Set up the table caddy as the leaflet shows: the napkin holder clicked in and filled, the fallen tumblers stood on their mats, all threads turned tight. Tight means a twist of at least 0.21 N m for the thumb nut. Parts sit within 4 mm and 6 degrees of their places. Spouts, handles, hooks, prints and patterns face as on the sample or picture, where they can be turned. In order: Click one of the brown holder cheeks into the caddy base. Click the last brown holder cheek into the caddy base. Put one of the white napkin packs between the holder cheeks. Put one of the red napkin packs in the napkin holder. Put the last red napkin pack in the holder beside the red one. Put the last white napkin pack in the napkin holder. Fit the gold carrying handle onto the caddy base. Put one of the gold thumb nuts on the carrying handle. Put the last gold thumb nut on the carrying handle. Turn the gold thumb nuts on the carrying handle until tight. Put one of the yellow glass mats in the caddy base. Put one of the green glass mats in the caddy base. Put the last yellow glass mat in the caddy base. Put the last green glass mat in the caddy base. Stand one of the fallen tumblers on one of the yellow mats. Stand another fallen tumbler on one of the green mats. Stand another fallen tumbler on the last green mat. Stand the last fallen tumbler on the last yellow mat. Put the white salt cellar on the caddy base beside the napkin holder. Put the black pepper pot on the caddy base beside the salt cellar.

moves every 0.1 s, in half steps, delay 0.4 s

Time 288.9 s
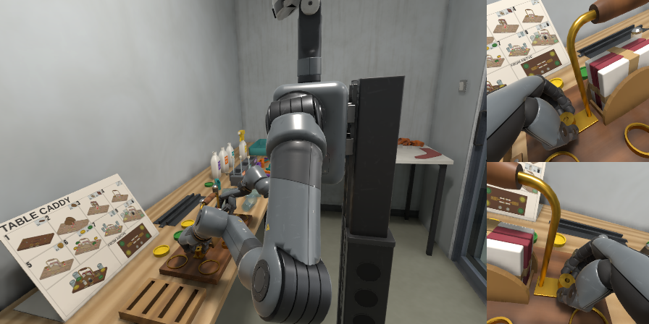C516 R474626483473594478424493564020t517530623i525567624m506567625r487541558e592576510 L456625428511594532586507450018t517468623i525435624m506432624r487459558e513568322

R498498501500534500500t500504499i500499499m500499499 L496498505500534500500t500496500i500501500m500501500
R499500503500508500500t500499500i500501500m500501500r500499500 L498498504500510500500t499500500i500499500m500499500r500501501
R501498504500478500500i500502500m500502500 L502498503500482500500t499500499i500498500m500498500
R501500504500456500500t500499500i500503501e525486565 L502500503500458500500t499500499i500497500m500497500
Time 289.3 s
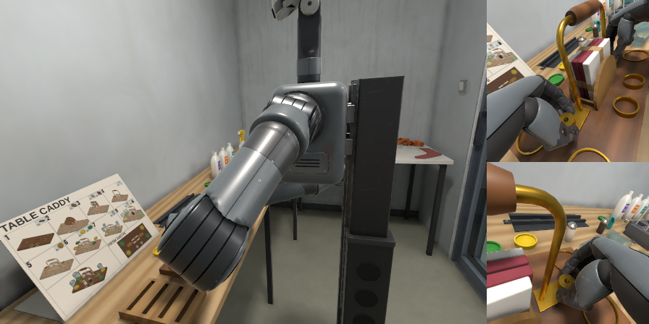C516 R474625483466594492460493591020t517529624i525566624m506566625r486542557e588585484 L456625428525594524555507417018t517469623i525436624m506433624r487458557e486547319

R501500504500440500500i500503500m500503500 L504502502500442500500t500501499i500497500m500497500
R501500504500428500500t499498499i500503500m500503500 L504500502498430501500
R501500504500422500500i500501500e517454624 L503500501498422501500m500499500
R498500504498410501500t500497500r500500502 L502500499498410501500i500499500
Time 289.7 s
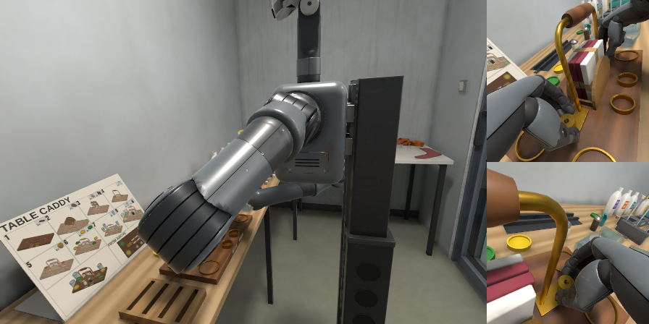C516 R474625483466594494464493593024t517526624i525567624m506567624r487542557e586586482 L456625428526594523551507414022t516472623i525435624m506432624r487459558e480542321

R497500502498396501500r500499505e463404683 L503502498498396501500t500501500i500499500r500500501e680614600
R497498502498394501500r500499507 L503502498498394501500t500502501i500498500r500501505
R498498504499404498500i500501500 L506500501498404501500t500503501r500501506e617562628
R498498504499416498500t500502500i500499500m500499500r500500505e394378614 L505500504498414501500t500501501i500500501m500501500r500501507
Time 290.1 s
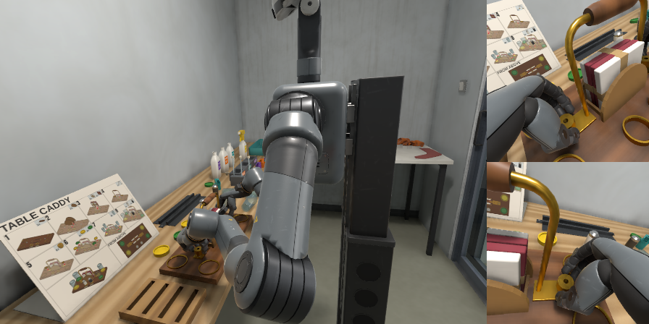C516 R474626484473594478423493564029t516524623i526570624m506570624r487542557e592579503 L456625429512594533586507450026t517473622i525432624m506429624r487459558e507564320

R497498507497434499500t500506500i500496500m500495500e407400573 L502500503500432500500t500496500i500503500m500505500
R498496504498450501500 L502500503500450500500i500504500
R499498503500458500500t500505500i500495500m500495500r500500501 L504500502499458498500t500496500i500505500m500505500e497514548
R501498502500462500500t500501500i500499500m500499500 L505500504499462498500t501500500i500501500m500500499e477514533
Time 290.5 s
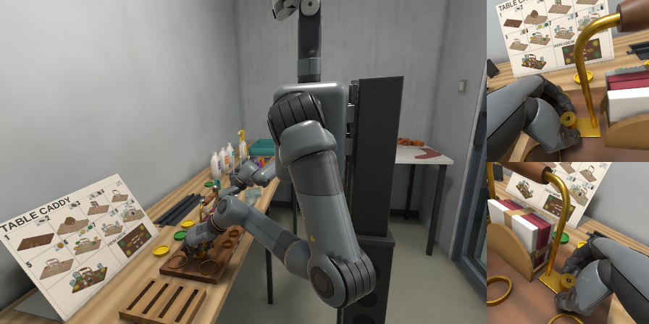C516 R474626484495594466400493497031t516523624i526570625m506570624r487540564e579557538 L456625428487594532598507519029t517475623i526430624m506429624r487460563e539583342

R501498504499472498500t501505498i500498499m500498498r500500499 L502500503500472500500t501496499i500502499m500502499r500499499e475510520
R502498503499492498500t501510497i500495499m500495498r500500497 L501500502500492500500t501491498i500504499m500505498r500500497
R503498501500512500500i500495498 L503498501500512500500t501490497i500505498m500506498
R504498499500530500500t500507498m500496499r500500497e564552488 L503498498500530500500t501490497i500506499m500507498r500500497
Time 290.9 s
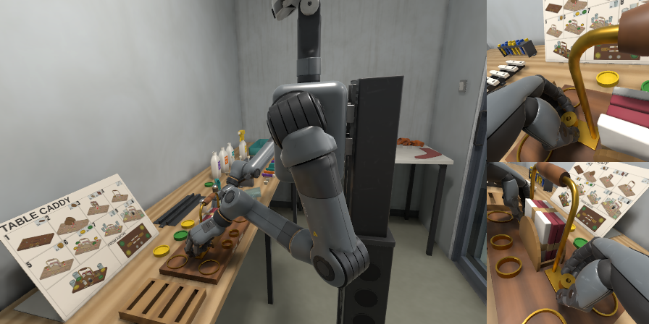C516 R473626484507594466408493461022t517528624i525567625m506567625r487540566e560539550 L456625428476594525584507554022t517471623i525433625m506432625r487460566e545587358

R504498499500540500500t501508498i500495498r500500497e577564479 L501498497500540500500r500500497
R504498499500546500500t501509498i500494499m500495498r500500497e580564472 L501498497500546500500t500491498r500500497
R505498497500558500500r500500497e589580453 L499498498500558500500r500500497e467474416
R504498495501576502500t502508498r500500497 L499498498501576502500r500500497
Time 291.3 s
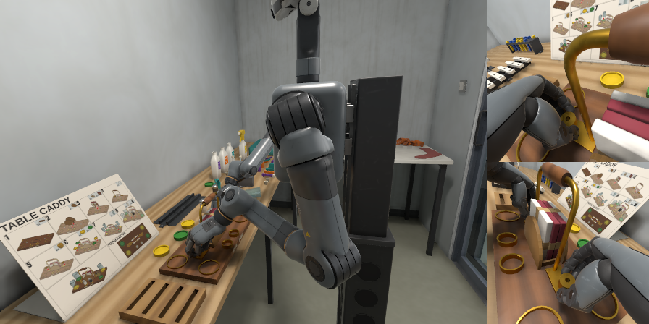C516 R473626484508594466409493459020t516530623i525567624m506567624r487540564e554534552 L456625429476594525583507555019t518469623i525434624m506433624r487460564e542588359

R503498498501590502500e613628382 L496498498503588501500e415442383
R503498501501602502500m500494498r500501498 L496500501502600499500r500499498
R503498501501606502500e562612332 L495500503502602499500
R503496501500596500500r500501499 L496498505502592499500
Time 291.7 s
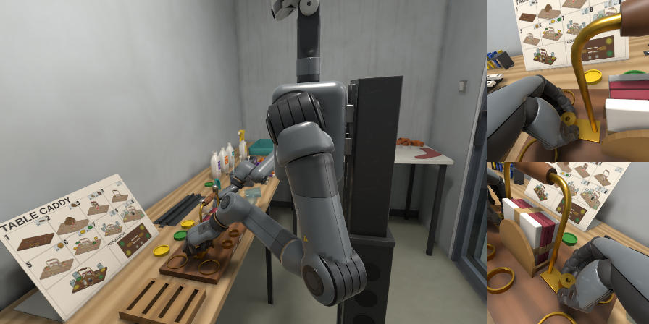C516 R474626484496594466400494496020t516530623i525567624m506567624r487541560e570548545 L456625428487594531598507520019t518469623i525434624m506433624r487460560e537584345

R501496502500586500500r500501499 L496498505502582499500t501490497r500499499
R501496502501576502500r500501499 L498500504502574499500
R503496501501564502500t501511497i500494498m500494498r500501499e473534407 L498500504502562499500e387410512
R500498500500556500500t501510498i500495499m500495499 L498498504501554497500t501490497i500502499m500504498r500499500e406424526
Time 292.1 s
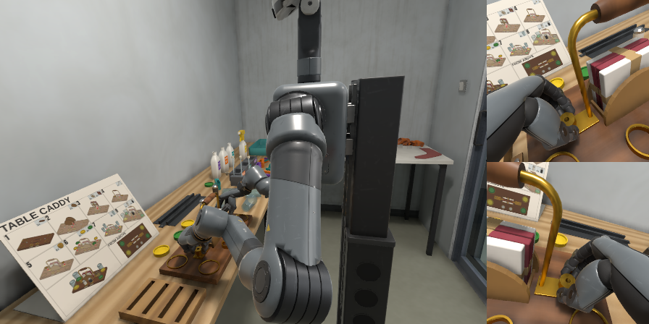C516 R474626483474594477422493562020t517530623i525566624m506567624r487541558e589574516 L456625428511594532587507451018t517469623i525435624m506433624r487459558e514568322

R501498502500536500500t500504499i500498499m500498499 L499498506502534499500t500496499i500501500m500502500
R502498503502510499500t501500500i500501500m500501500r500499501 L501500504500512500500t499500500i500499500m500499500r500501500
R502498503502482499500t501500500i500502500m500502500 L502500503499484498500t499500500m500498500r500501500
R502500503500458500500t500499499i500503500m500503500 L505500504499460498500t499501500i500498500m500497500
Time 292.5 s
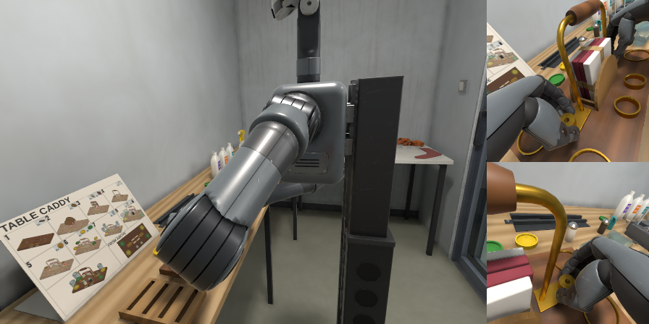C516 R474626483466594493464493593019t517529623i525565624m506566624r486543556e587584491 L456625428525594523552507415018t517470623i525436624m506434624r487458557e486546319

R503500505498442501500t500499499i500503500m500503500 L507500503500444500500t500501500i500497500m500497500
R503500505500430500500t499499499i500503500e529460606 L506500501498430501500t500502500i500496500m500497500
R501500504500422500500 L503502498498422501500m500499500
R499500506498412501500t500498500m500501500r500499502e498430642 L501504497498412501500t500502500r500500502
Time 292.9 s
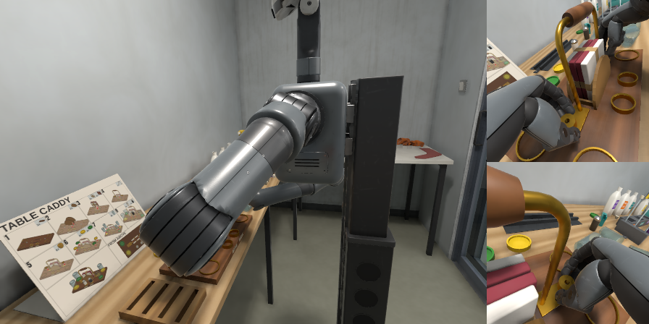C516 R473625483466594495465493594023t517526624i525566624m506567624r487542557e585586486 L455625428527594523551507414022t517473624i525435624m506433624r487458557e481542321

R498500504497398499500i500501500r500499505 L503502498498398501500t500502500i500499500r500501505e679612598
R497498502497394499500t500498501r500499505 L505502497498392501500i500499500m500499500r500501505
R499498503498404501500r500499506 L504502499498402501500r500501506e624562631
R499498506498414501500r500500505 L504502502498412501500t500499500m500500501r500500506
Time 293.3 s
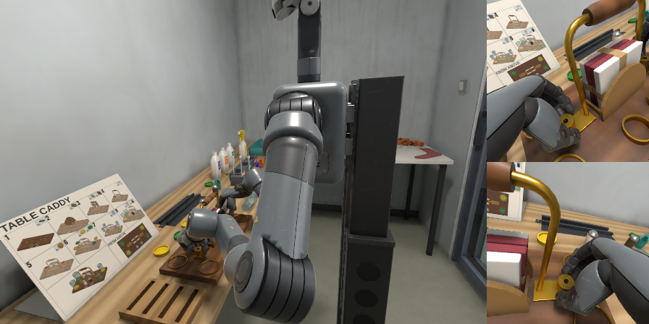C516 R474626484473594479424493565027t517525623i526569624m506569624r487542557e590578506 L456625429512594533586507449027t517475623i526431624m506430624r487458557e507564320

R497498507499430498500t500505500i500497500m500496500e401394575 L504500502500428500500t500495500i500504500m500504500r500500504
R497498507499448498500m500501500 L504500502499446498500e523516576
R501498502498456501500t500505500i500497500e425432529 L504500502499456498500t500496500m500505500e494514548
R499498503500460500500t500504500i500497500e424434520 L504500502500460500500t500500499i500499500m500501500e477514533
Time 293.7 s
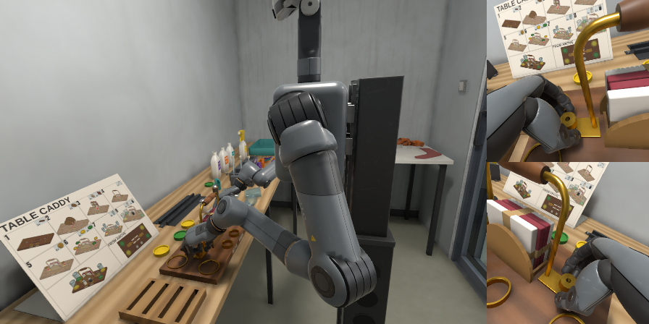C516 R474626484494594466400493499031t517523624i526570624m506570624r487540564e578557538 L456625428487594533598507518029t517476623i526430624m506430624r487460564e540582342

R499498503500474500500t500501500i500500501m500499500 L504500502500472500500t500496499i500502500m500503499r500500499e478510517
R499498503500494500500t500504499i500498500m500496500r500500499 L501500502500494500500t501491498i500505499m500505498r500500497
R504498499499516498500t501508498i500496499m500494499r500500497 L502500499500516500500t501489498m500506498
R505498497499534498500t501508497i500495498 L502500499500536500500i500506499m500507498r500500497
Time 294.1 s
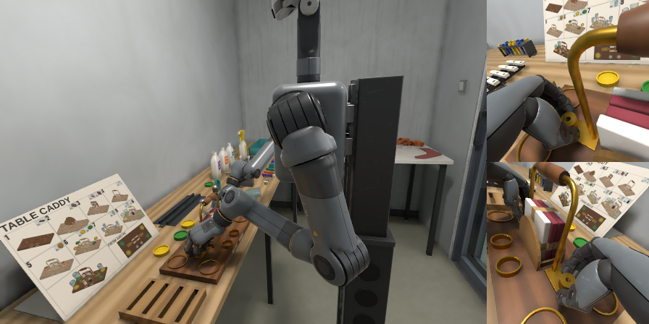C516 R474626484506594466407493464025t517528623i525568624m506570624r487541566e559539550 L456625428477594526586507551022t517472623i525433624m506432625r487460566e546587359

R503498498500544500500t501508497i500495498r500500497e587572472 L501500497500546500500t501490497r500500497
R503498498501550502500t502508497i500494498m500495498r500500497e586572463 L499500498500550500500r500500497
R502498496501564502500t502508498 L496500498500564500500t500490497r500500497e459472412
R502496496500580500500t502509498r500500497e609614401 L496500498500578500500r500500497
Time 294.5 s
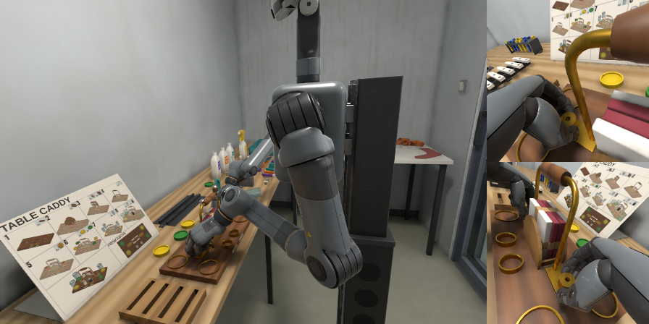C516 R474626484508594466408493461021t517530623i525568625m506568624r487541565e556535551 L456625429476594525584507554019t517469623i525433624m506433625r487460564e543587359

R503496498500592500500 L496500498503590501500e406438385
R502496499501602502500r500501497 L496500501503600501500m500507498r500499498
R500496500501602502500e553602318 L495500503502600499500
R501496502501594502500 L496500505502590499500
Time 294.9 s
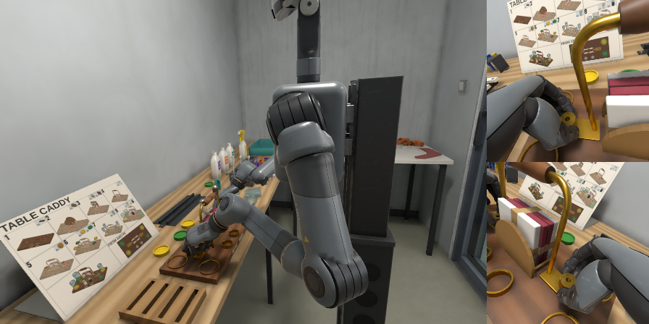C516 R474626484494594466400494501020t516530622i525567624m506567624r487541561e574552542 L456625428489594532599507514019t517469623i525434625m506433625r487460560e537583343

R501496502501584502500m500495499r500501498e491552366 L497500507501580497500r500499499
R501496502501572502500 L497500507501568497500e372402500
R498498501500560500500 L497500507501560497500e393414517
R500498500500548500500t502512497e465520446 L500500507502550499500
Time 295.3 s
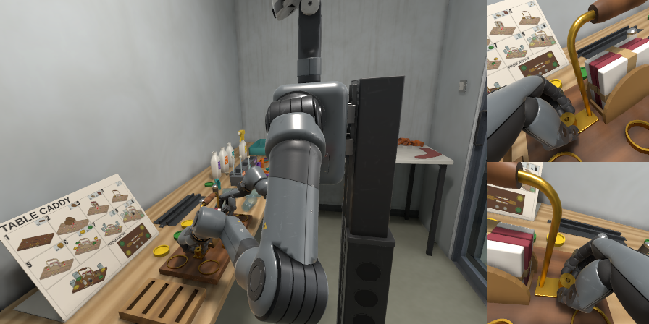C516 R474626483473594478425494566020t517530623i525566624m506567624r487542558e591576510 L456625428512594532584507446018t516469623i525435625m506433625r487459558e512567321

R501498502502528499500 L501500504502528499500
hold
R502498503500502500500 L502500506500502500500
hold
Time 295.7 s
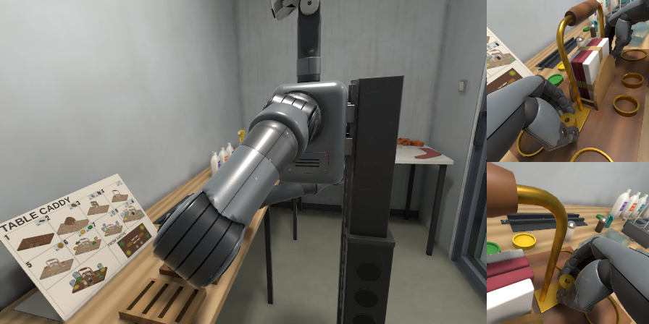C516 R474626483466594494467494594020t517529623i525566624m506566624r486542556e587585485 L456625428526594522549507413019t517471623i525436624m506434624r487458557e485546320

hold
R499498503500498500500t501508498i500497500m500497499 Lt500491498i500502499m500503499
R501498502500492500500t500502500i500499500m500499500 L502500506499496498500t500497500i500501500m500501500
R499498503500474500500t500499500i500501500m500501500 L503500505499476498500t500501500i500499500m500499500
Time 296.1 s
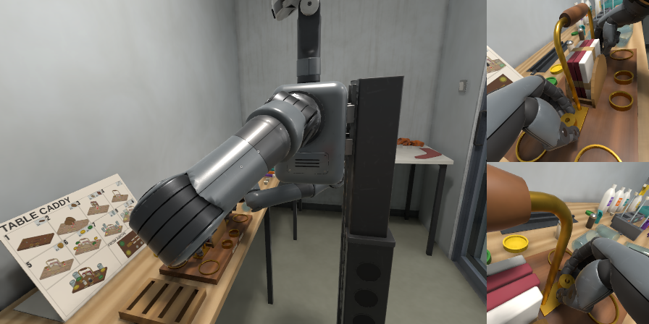C516 R474626483465594498475493597020t517529623i525566624m506566624r486542556e584587482 L455625428528594521542507410019t517471623i525436624m506435624r487458557e478539322

R501498504500456500500t500499500i500501500m500502500e526482567 L505502504500456500500t500501500i500498500m500498500
R503498505500440500500t500499500i500502500m500503500 L507502503500440500500t500501499i500497500m500497500
R502500506500428500500t500499500i500503500 L506502501500428500500t500501500i500497500m500497500
R500500507498422501500e516448622 L503502498500420500500t500503500i500497500m500497500
R499500506498410501500i500501500 L502502496498406501500i500497500
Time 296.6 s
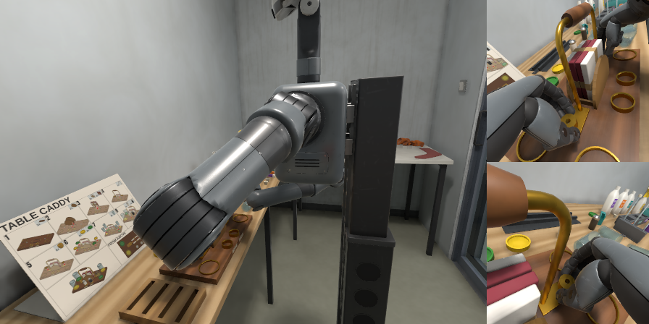C516 R474626483466594495467493594022t517528624i525566624m506566624r486542556e586586485 L455625428527594522548507413021t517473624i525436624m506435625r487458557e481542321

R497502502500396500500t500498500i500499500r500499503e458398676 L502502496497392499500t500501500r500501502e682614606
R498500504500396500500t500497500i500500501m500501500r500498506 L504502495497392499500r500501505
R499500506497408499500i500501500r500498507 L504502499498404501500t500501500i500499500r500501505e614558628
R499500506496418498500t500503500i500499500m500498500r500499508e396382603 L504502499498414501500t500498500i500501500m500502500r500501508
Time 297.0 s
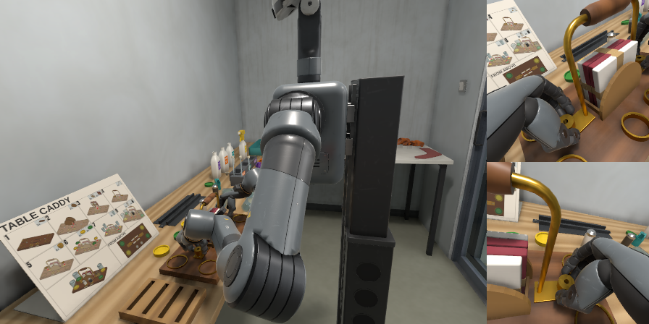C516 R474626484472594480427493568026t517526624i526569624m506569624r486542556e591578506 L456625429514594532583507444026t517475623i525432624m506431625r486458557e508564320

R497498507499434498500t500505500i500495500m500500501r500500505e404402568 L503502498498428501500t500495500i500504500m500501500
R496496505500448500500t500505500i500496500m500501500e417420545 L503502498499444498500e522516575
R499498503500456500500t500503500i500496500m500501500e419430531 L504500499499454498500t500496500i500504500e494514548
R499500503500462500500t500502499i500499499m500497499 L504500502498458501500t500499500i500500499m500502500e477512533
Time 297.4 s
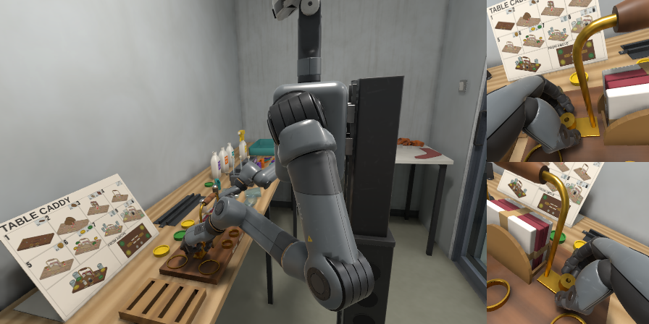C516 R474626483492594467400493503029t517524624i526569625m506570624r487540562e577556539 L456625429490594533599507512030t517476623i526430624m506429625r487459561e540583343

Rt500507498i500497499m500494499r500500497 L503500501498478501500t501496499i500502499m500504499r500500498
R502500503499502498500t501511497i500494498m500493498 L502500499500502500500t501492498i500504499m500506498r500500497
R504498499499524498500r500500497 L502500496502524499500i500504499
R504498499500538500500i499493498m500495498r500500497e576564480 L502498496500538500500t500494499i500504500r500500497e485490440
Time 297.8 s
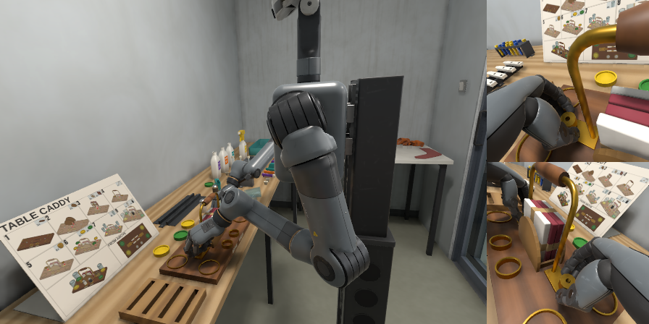C516 R474626484507594466408493462024t517528624i525567625m506570625r487540567e559538550 L456625429477594526585506553023t517471623i525433625m506430625r487460567e545587359

R504498499500546500500t501510497r500500497e582568471 L501498497500546500500t500493498i500505499m500505499r500500497
R503498498500552500500m500494498r500500497e585574458 L499500496500554500500t499492498i500506499m500506499r500500497
R504498495501568502500r500500497e601598428 L498500497500568500500t499491497m500506498r500500497
R504498495501582502500 L498500497502580499500t499490497i500506499m500507498r500500497
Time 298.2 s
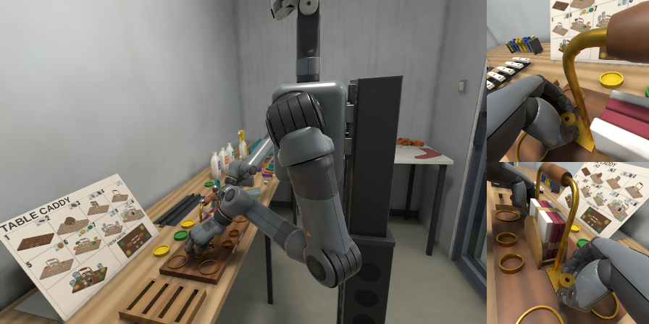C516 R474626484508594466408494460020t517530623i525567624m506567624r487540564e557537551 L456625429476594525583507555019t518469623i525434624m506432624r487460564e542587358

R502498496501596502500t503510498r500501497 L496500498502594499500e398430386
R501498497501606502500e577620322 L496500501503604501500r500499498
R502496499501602502500 L494500502503598501500
R502496499501590502500r500501499 L495500503502586499500
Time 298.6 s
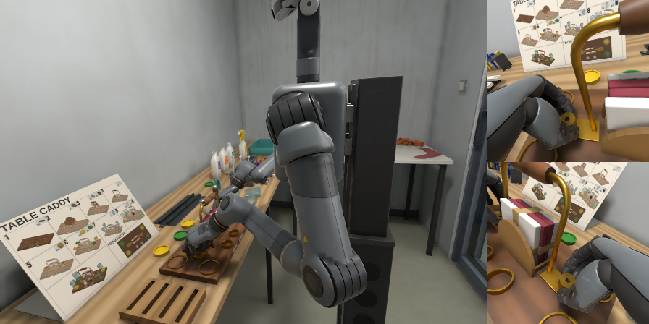C516 R474626484495594466400494498020t516530623i525567624m506567624r487541560e575553541 L456625429488594532598507517018t517469623i525435624m506433624r487460561e535583341

R499498498500580500500e485550372 L496500505501578497500t502489497r500499499
R499498498500570500500 L495500503501568497500e378404506
R499496498501560502500e466526422 L496500505502558499500
R500496500501544502500t501506498i500497499m500498499e469518455 L498498504502542499500t499494498i500502499m500502499e423438526
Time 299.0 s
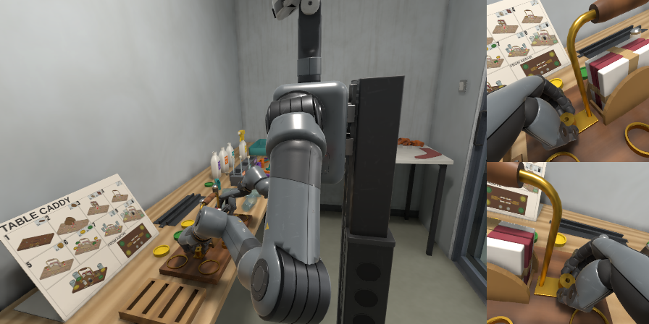C516 R474626483474594478423493564020t517530623i525567624m506566624r487541557e591577508 L456625428511594532586507449018t516469623i525436624m506433624r487459558e509565320

R500498500t500501500i500501500m500501500 L498498504500520500500t499500500i500499500m500499500
R499498503500492500500t500499500 L501500504500494500500t498500500m500498500
R501498504500466500500t501499500i500502500m500502500 L502500503500466500500t499500500i500498500m500497500
R501500504500448500500t501499500i500503500m500503500 L504502502499448498500t499500499i500497500m500497500
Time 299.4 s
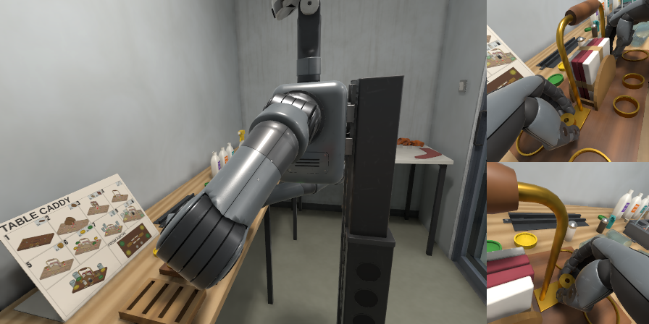C516 R474626483466594494465493593020t517529623i525566624m506566624r486542557e586585485 L456625428526594523550507414018t518470623i525437624m506434624r487458557e483544320

R502500506500434500500t500499500e529466599 L506502501499434498500t500501499i500497500m500497500
R502500506500426500500i500501500m500501500 L504500502498424501500t500502499i500497500m500499500
R500500507500418500500t500497500m500501500r500499504e505438635 L503500501498416501500t500502500
R498500504498402501500r500499505 L503502498498402501500r500501501
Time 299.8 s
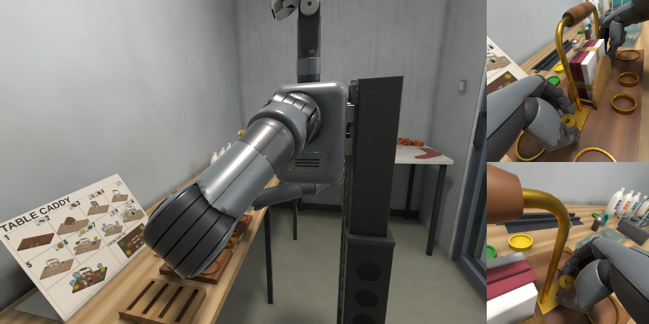C516 R474626483466594494463493593024t517526624i525567624m506567624r486542557e586585488 L456625428526594524552507415022t517473624i525436624m506432624r487458557e484545320

R497500502497394499500t500498500i500501501r500500506 L505502497498392501500i500499500r500501504e673598622
R498500504497402499500m500501501r500499506 L504500499498398501500t500501500i500498500m500499500r500501505
R499500506499414498500 L504500502498410501500r500501506
R497500507500426500500t500506500i500495500m500496501r500499503e399390586 L504500502497422499500t500497501i500503501r500501506e559530610
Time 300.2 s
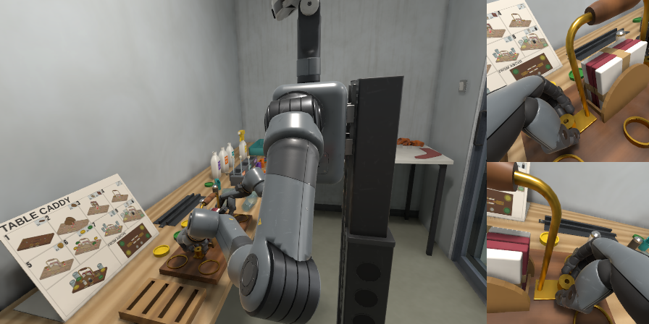C516 R474626484474594478422493562028t517525624i526570624m506569624r487542557e590576511 L456625429512594533587506452027t517474623i525432624m506430624r487458557e514568322

R496498508500442500500i499493500m500495500e414412554 L504500502500440500500e519520577
R498498504499454498500m500494500r500500501e422428534 L502500503500452500500t500496500i500504500e491516547
R499500503499460498500t500502499i500498499m500499499 L504500502500458500500t500499499i500502499e475514534
R501500502500468500500t500506498i500496498m500497498r500500498 L502498503498468501500t501496499i500503499m500502500r500500499e473510524
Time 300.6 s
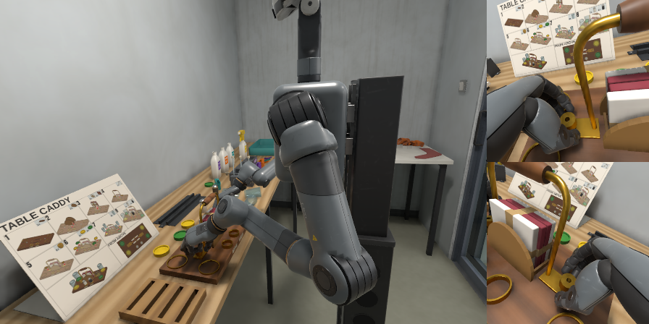C516 R474626483495594466400493495031t517524624i526571625m506571625r487541565e574553542 L456625429487594532598507520029t516476623i526430624m506429624r487459562e543584347

R502498503500490500500t501510497i500494498m500496498r500500497 L501498502497488499500t501492498i500506498m500504499r500500497
R503498501499512498500i499492498m500495498 L502498499499512498500t501489497i499507498m500505498
R506498498500530500500t500508498i499493498m500497499r500500497 L502498496500530500500t500495499i500504499m500503499r500500497e504492463
R505498497500540500500t501508498i499492498m500496499r500500497e581566476 L502498496501540502500t500495499i500505499r500500497
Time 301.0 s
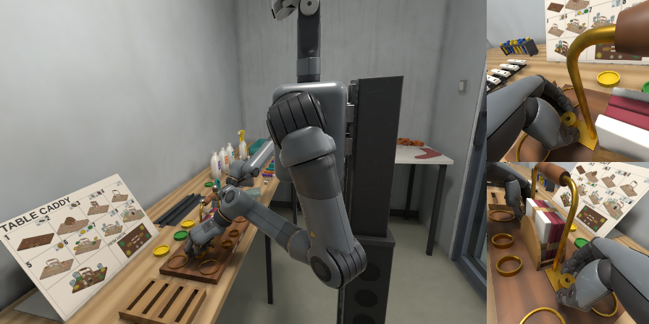C516 R473626484508594466409493459022t517528624i525567625m506567625r487540566e556536551 L456625429475594525583507556024t517472623i525433625m506429624r487460566e543587359

R504498499500546500500t502509497e579564470 L502498496501546502500t500493499m500503500
R502498496500556500500t502509498m500494498r500500497e587578453 L499498496502558499500t500492498i500506499r500500497
R504498495500572500500 L498500497502574499500t500491498i499507499m500504499
R504498495501588502500m500495498r500501497e611624378 L496500498500586500500t500490497i499508498m500505498r500499497
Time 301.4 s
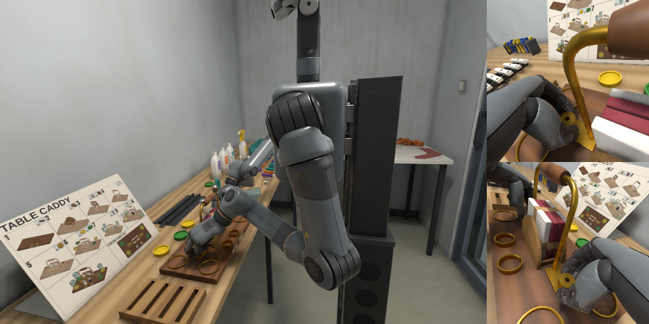C516 R473626484507594466407493463020t516530623i525567625m506566624r487540563e559538550 L456625429477594525585507552019t517469622i525434624m506432623r487460563e541587357

R504498495501600502500t503510497 L494498499503598501500e385426385
R502496496501606502500 L496498501503602501500m500505499
R501496497501598502500r500501499e532586330 L496498501503594501500r500499499
R501496497501588502500 L495498503502584499500
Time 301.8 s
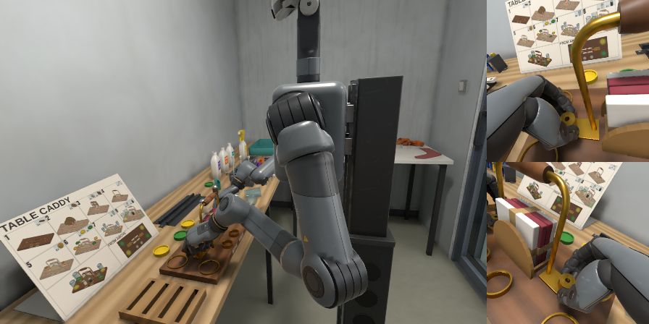C516 R474626484494594466400494502020t516530623i525566625m506566624r487540560e577555540 L456625429490594533599507513019t517469623i525435625m506432624r487460560e535582340

R500496500501578502500 L495500503502576499500e356390487
R500496500500566500500 L495498503502566499500e380406509
R499496498500558500500t503509498i500494498m500497499r500501499e464524433 L496498505502556499500i500504499m500503499r500499499
R499496498501540502500t501504499i500498499m500499499 L498498504500538500500t500495499i500502500m500501500
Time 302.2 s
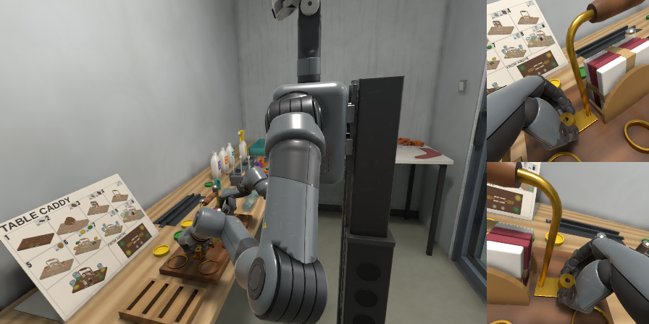C516 R474626483473594479426493567020t516530623i525566625m506566624r487542558e591578506 L456625428513594532584507446018t516469623i525436624m506432624r487459557e508564320

Rt499500500i500501500m500501500r500499500 L497498502500514500500t499500500i500499500m500499500r500501500
R499496503500486500500t500499500i500501500m500501500r500499501e508496526 L499500503500486500500t499501500i500499500r500501501
R501498504500462500500t500499500i500502500m500502500 L502500503500462500500t499501500i500498500m500498500
R502500506500444500500t501498500i500503500m500503500 L504500502500446500500t499501499i500497500m500497500
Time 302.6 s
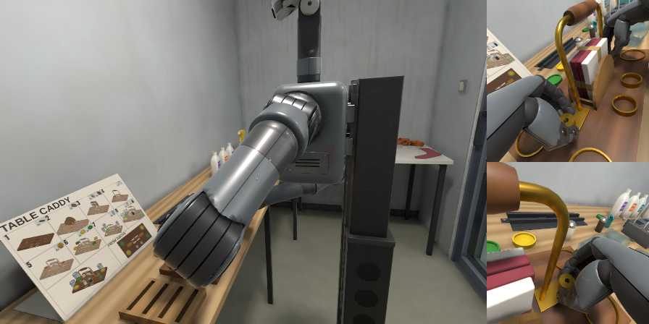C516 R474626483466594495467493594020t516529623i525566625m506566624r486542557e586586485 L456625428527594522549507413018t517470623i525437624m506434624r487458557e482543321

R502500506500432500500e530462601 L504500499500432500500i500497500m500497500
R502500506498426501500i500502500 L504500499500424500500t500501500m500499500
R500500507498416501500t500498500r500499504e502434637 L504500499498412501500m500501500
R498500504498400501500r500499505 L503502498498398501500t500502500i500498500m500501500r500501503
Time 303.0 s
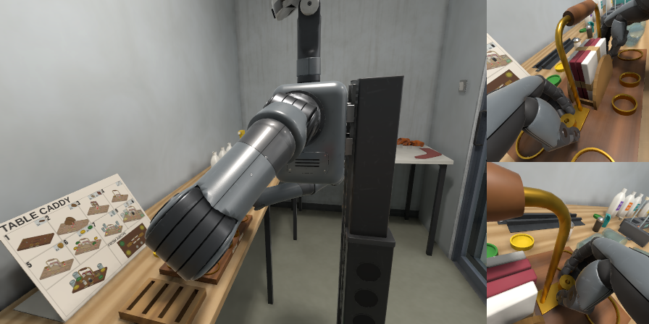C516 R473626483466594493461493592024t516527623i525567625m506567624r487542557e586585489 L456625428526594523554506416022t517473623i525436624m506432624r487458557e485546320

R496498505498396501500m500501500r500499505e435384671 L503500498498394501500i500498500m500500501r500501505e670596624
R497500507499406498500t501499500r500499505 L504500499498402501500i500498500
R497500507499416498500r500499505 L504500502498412501500t501501501m500499501r500500505e585544624
R497498507499430498500t501504500i500495500e401398575 L504500502498426501500t501497501i500504501r500500505
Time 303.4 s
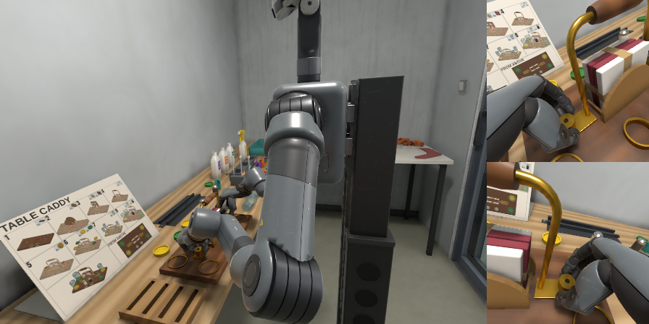C516 R474626483475594477419493558028t516525623i526570625m506570624r487542558e590575513 L456625429511594533589506455026t516474623i525433624m506430624r487458557e515569323

R496498508500448500500 L502500503498444501500i500504501
R497500502498458501500i500495500e425434529 L504500502498456501500t500495500i500505500m500500499e503512554
R499500503500460500500t500503501i500501500m500501501e420434521 L504500502500460500500t500498499i500501499m500503499e479512534
R499500503499470498500 L501500502500470500500t500494498i500503498m500505498r500500498e476510519
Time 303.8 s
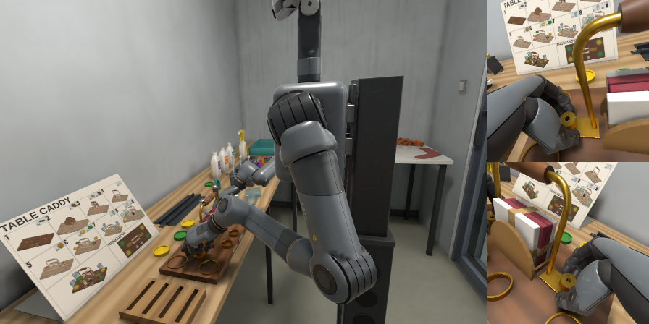C516 R474626483496594466401493492030t517524623i526570625m506571624r487540565e572551544 L456625429486594532597506523029t516476623i526430624m506430625r487459563e543584348

R501500502501492497500t500501500i500496499m500499500 L502500499500492500500t501491497i500506498m500507498r500500497
R503498498502514499500t500505498i499492499m500496499r500500498 L503498498500514500500m500505499
R507498495500530500500t500506498r500500497 L503498498500530500500t501495499i500503500r500500497
R505498497498540501500t501507498m500496499r500500497e576564477 L501498497500540500500t500494499i500504499r500500497
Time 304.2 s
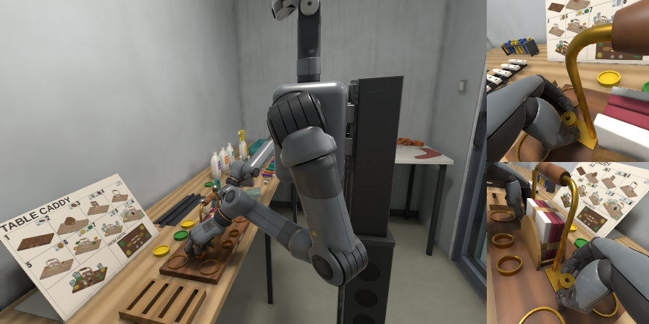C516 R474626484508594466410493458025t517528623i525568625m506571624r487540567e556536551 L456625429475594525582507556023t517471624i525433625m506430624r487459566e544587360

R503500498500546500500t502507498i499493498r500500497e576564470 L501498497500544500500t499493499i500505499m500505499e478484433
R504500495500556500500t503508498i499492498m500497499r500500497e588580452 L498498497500556500500t499492497i500506498r500500497
R503498493500572500500m500498499r500500497 L498500497502574499500
R504498495501586502500t503511497i499491498m500497499r500500497e609624379 L496498498503586501500t500490497i499507498m500506498r500499497e423446388
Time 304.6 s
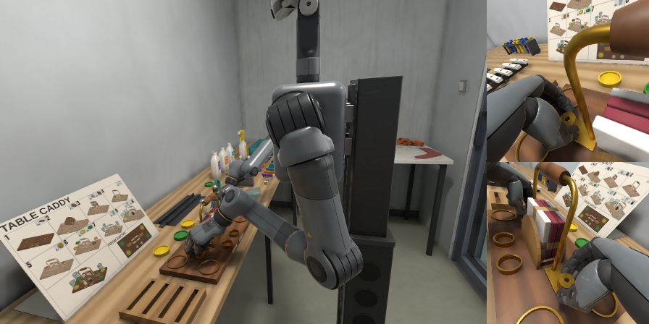C516 R473626484507594466407494463021t516530623i525568625m506568624r487540565e559538550 L456625429477594526585507552019t518469622i525434624m506432624r487459563e542587357

R504498495501600502500r500500497 L496498501503598501500i500506499
R502498496501606502500t504511497e567614321 L496498501503602501500t501492498i500505499r500499498
R501498497501598502500 L496498501502594499500t501493499i500503500m500505499r500499499
R499498498501586502500i499490497m500497499r500501499 L496498505502584499500r500499499
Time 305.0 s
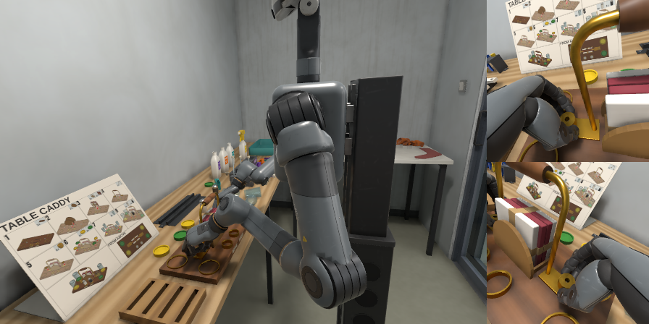C516 R474626484493594466400494503020t516530623i525567625m506567623r487540561e577555540 L456625429490594532599507513019t517469622i525435624m506433624r487459559e535582340

R499498498500578500500e480546378 L496500505501574497500t501491498e360392490
R499498498500568500500 L497500502501564497500t502489497i500503499m500505498e383406510
R498498497501560502500i499491498r500501499e463526428 L497500502502556499500t501488497i500503499e399418526
R499496498501540502500 L497500502502538499500
